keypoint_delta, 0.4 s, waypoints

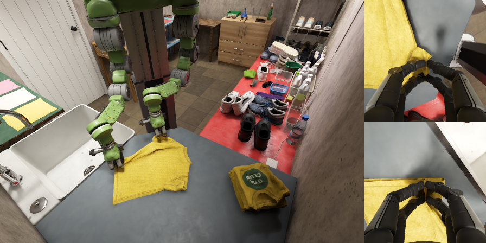R -348 738 479, 0 100 1, -25 -1 97, 0, tips 19 -8 144, 18 7 144, -18 8 144, -18 -8 144. L -156 715 651, 1 100 0, -40 1 92, 0, tips 18 9 145, 18 -6 144, -18 -7 144, -18 7 144. Base. Camera 1621, -3 69 72, 100 5 0

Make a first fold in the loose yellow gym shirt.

R500500500501500496499500505t500522487i500469480m500468479r500532480 L505510480t500478487i500531479m500531479r500468478 B500500500
